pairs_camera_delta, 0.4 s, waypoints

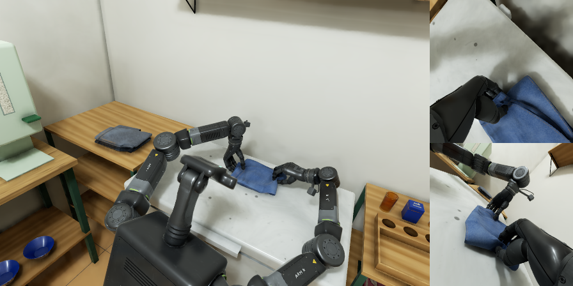R 280 167 1108, -44 52 74, -66 -74 13, 6, tips 16 41 122, 21 61 125, 4 62 125, -13 58 122, -27 59 109. L 123 118 1170, 48 87 14, 67 -26 -69, 10, tips 16 -37 123, 21 -62 125, 4 -63 125, -12 -59 122, -28 -60 109. Base. Camera 1577, 7 -85 -52

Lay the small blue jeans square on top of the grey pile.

R: position x=+1 y=-5 z=-2 rotation rx=+0.7 ry=-0.6 rz=+1.0 grip=-6 thumb thumb_x=+1 thumb_y=+12 thumb_z=-4 index index_x=+0 index_y=-10 index_z=-3 middle middle_x=+1 middle_y=-5 middle_z=-1 ring ring_x=+0 ring_y=-2 ring_z=+0 little little_x=+0 little_y=-1 little_z=+0 | L: position x=+0 y=-4 z=-2 rotation rx=-0.8 ry=+0.5 rz=-0.9 grip=-10 thumb thumb_x=+1 thumb_y=-14 thumb_z=-5 index index_x=-1 index_y=+10 index_z=-3 middle middle_x=+1 middle_y=+6 middle_z=-2 ring ring_x=+0 ring_y=+2 ring_z=-1 little little_x=+0 little_y=+2 little_z=+0 | base forward=+0 left=+0 turn_left=+0.0
